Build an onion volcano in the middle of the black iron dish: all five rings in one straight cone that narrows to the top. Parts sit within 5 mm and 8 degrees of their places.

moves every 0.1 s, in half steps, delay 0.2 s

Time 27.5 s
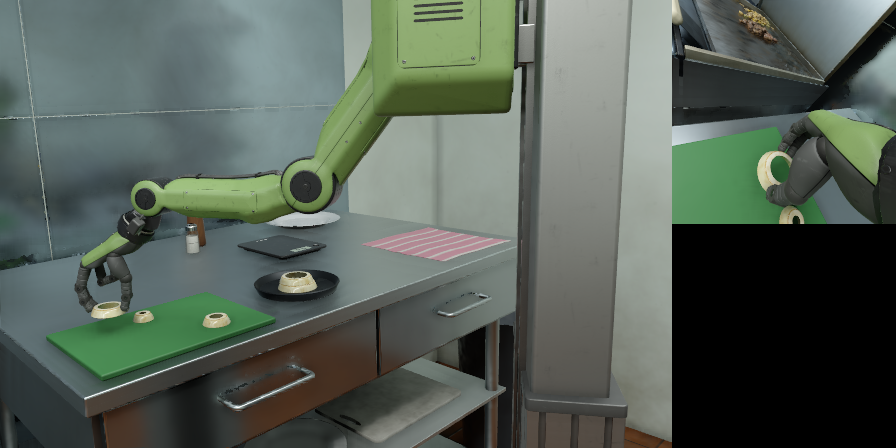C511 R395587519500600500401500516048t516514625i524577625m507578626r490541560e489534503

R586494565500526500500
R588496567500528500500
R588496567500528500500
R588496567500530498500
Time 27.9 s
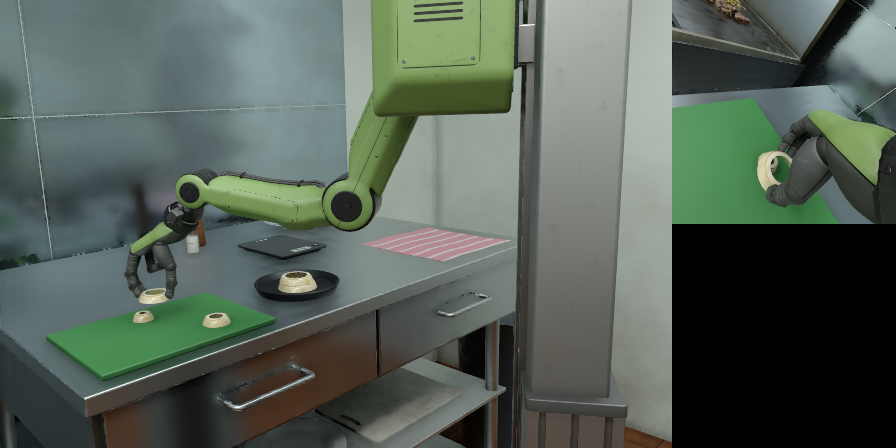C511 R413586532499600500406500533048t516514625i524577625m507577626r490541560e505543508

R586496567500530498500
R586496567500532500500
R588496567500534500500
R588496565500534500500
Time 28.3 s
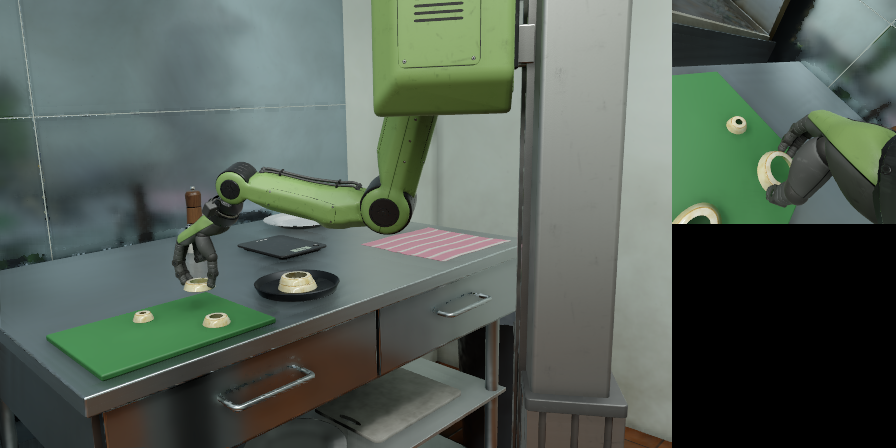C511 R431585546500600500415500553048t516514625i524577625m507577626r490541560e522546517

R586496565500536498500
R581496562500538498500
R576496559500538498500
R573496556500536500500
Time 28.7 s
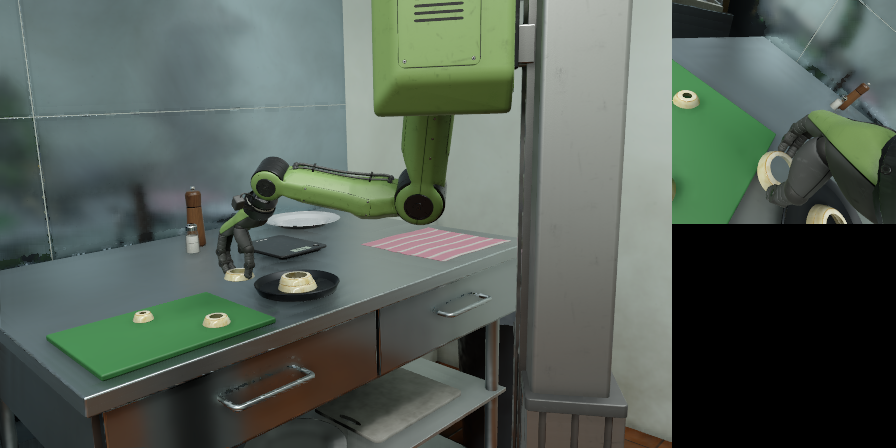C511 R451584560500600500434500575048t516514625i524577625m507577626r490541560e541543531

R568496551500538500500
R561496546500536500500
R547496537500530500500
R535500527500524498500
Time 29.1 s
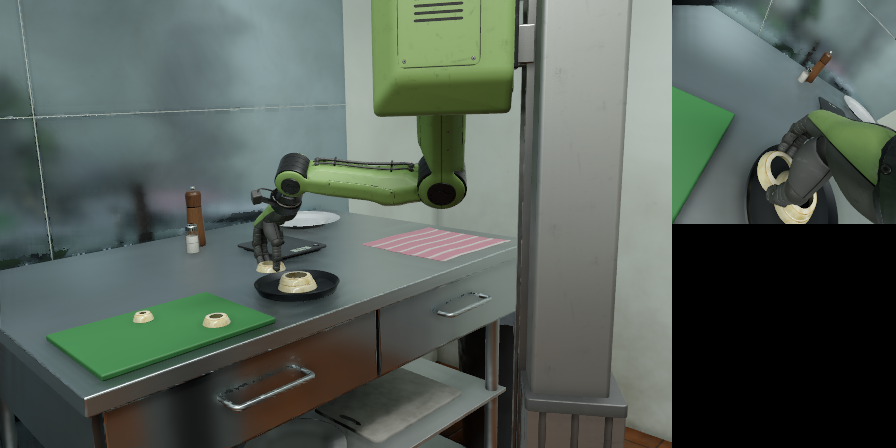C511 R463584570499600500453500588048t516514625i524577625m507577626r490541560e549538538

R527502523500522498500
R527502521500522500500
R529506520500520500500
R527510519500516500500
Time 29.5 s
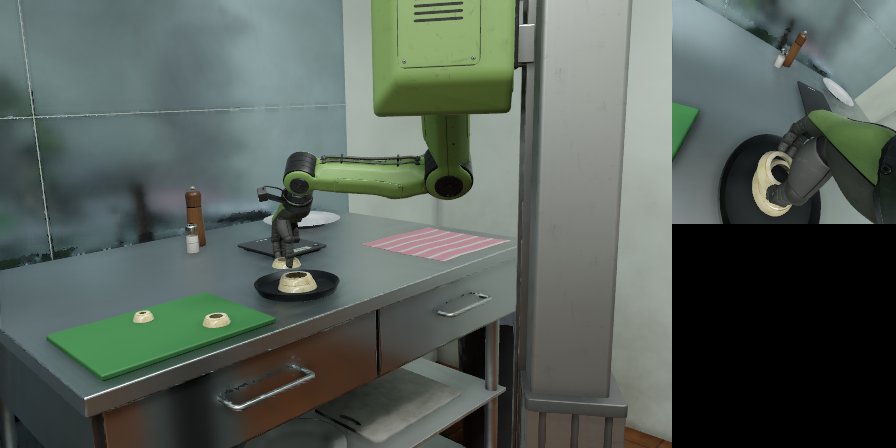C511 R471584575500600500470500595048t516514625i524577625m507577626r490541560e553535542

R517508513
R505504505
R500500500500500498500
hold
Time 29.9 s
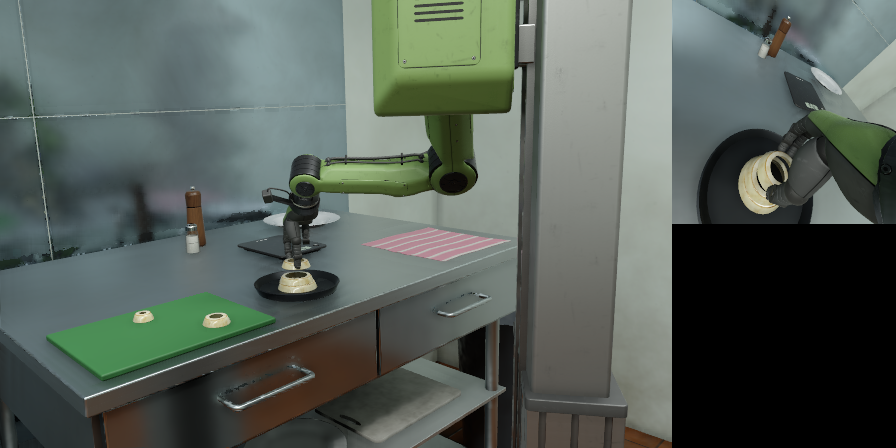C511 R475585578499600500479500598048t516514625i524577625m507577626r490541560e555533544

hold
R500510500500494500500
R498520502500488500500
R500524500500488500500
